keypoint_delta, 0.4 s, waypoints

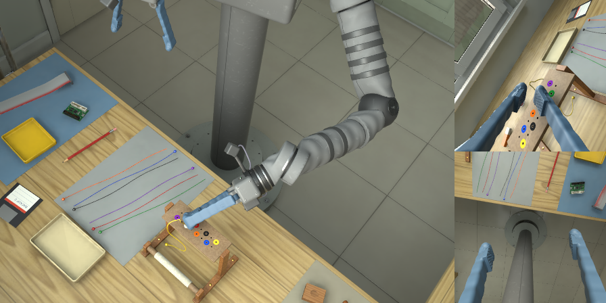R -139 800 846, 0 100 0, -93 0 37, 124. L -12 982 467, -85 33 -42, 2 80 59, 13. Camera 1937, 6 83 55, 100 -7 0

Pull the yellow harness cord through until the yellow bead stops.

L506498503
